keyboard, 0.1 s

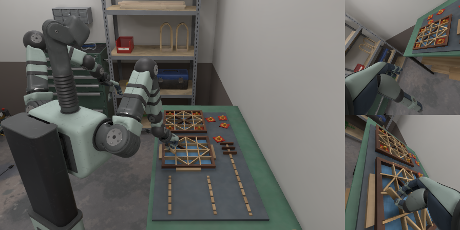R -5 773 1045, -4 99 9, 70 -4 71, 3, tips 13 31 103, 19 47 104, 5 48 105, -8 35 48. L -313 581 1256, 0 100 0, -49 0 -87, 81, tips 13 10 103, 18 -89 104, 3 -89 105, -11 -90 102. Base. Camera 834, 0 48 88, 100 -1 0

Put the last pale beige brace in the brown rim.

R> x3
